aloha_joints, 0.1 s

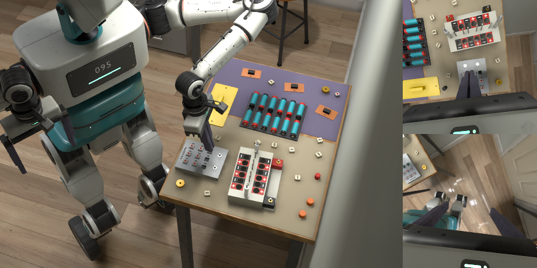R joints 128 63 -84 131 -49 107 -105, 259 -240 293, 0 0 -100, 0 -100 0, 128. L joints 112 44 -115 131 85 -79 121, 369 190 90, 17 12 -98, 57 -82 0, 3. Torso joints 348. Base. Camera 1114 -363 1384, -49 35 -80, 59 80 -2
[1.949, 0.762, -2.005, 2.294, 1.486, -1.376, 2.115, 0.02, 2.235, 1.103, -1.458, 2.284, -0.855, 1.875, -1.828, 1.00, 0.348, 0.000, 0.000, 0.000]

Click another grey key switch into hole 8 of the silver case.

[1.933, 0.726, -1.999, 2.292, 1.478, -1.371, 2.144, 0.00, 2.235, 1.103, -1.457, 2.284, -0.855, 1.874, -1.828, 1.00, 0.348, 0.000, 0.000, 0.000]
